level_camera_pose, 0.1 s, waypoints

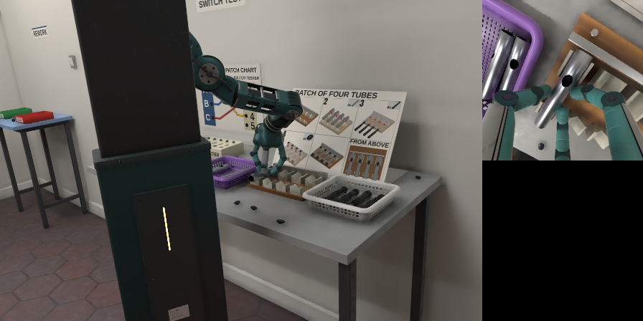R 49 413 1215, -11 99 10, 71 15 -69, 30, tips 0 -28 152, 19 11 151, -18 11 151. Base. Camera 458, -2 29 96, 100 8 0
R512603554489599510571515431030t500500500i500500500m500500500 B500500500

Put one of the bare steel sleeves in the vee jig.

R513599553489599510571515431080i531518505m466520505 B499500500
